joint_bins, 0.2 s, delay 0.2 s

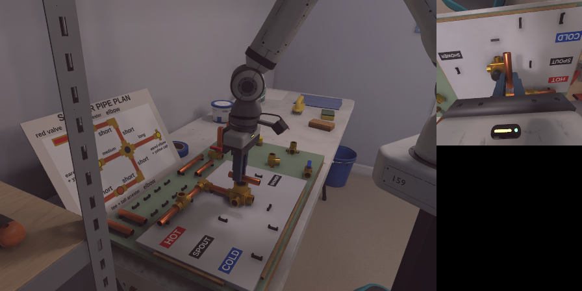R joints 36 36 117 0 26 -156, 442 -275 147, 1 -1 -100, 86 52 0, 14. Torso joints 548. Base. Camera 832 246 509, -49 -77 -40, -85 52 3

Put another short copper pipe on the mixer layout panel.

129 139 137 127 108 128 1 128 128 128 128
